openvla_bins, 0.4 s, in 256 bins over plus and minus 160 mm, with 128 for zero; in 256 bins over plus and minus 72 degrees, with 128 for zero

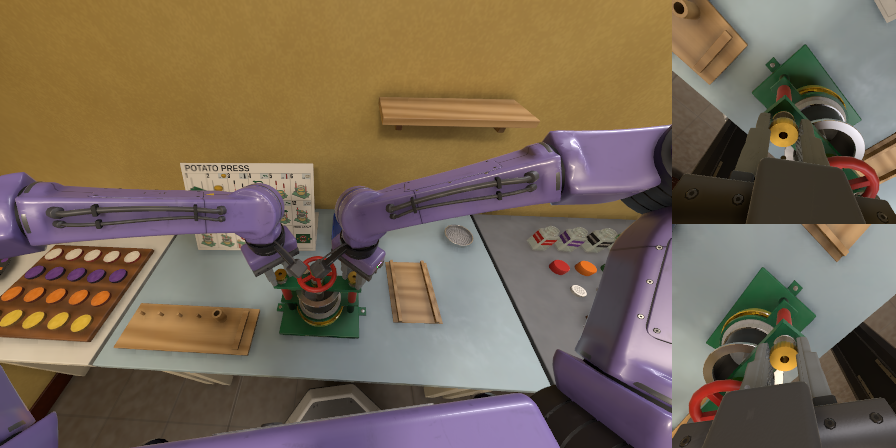R 41 121 507, 0 66 75, 76 49 -43, 27. L -128 115 513, 0 66 75, 81 -44 38, 29. Base. Head -6 49. Camera 669, 0 -66 -75

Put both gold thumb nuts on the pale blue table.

132 115 122 129 126 126 46 121 118 119 128 130 130 54 128 128 128 128 128
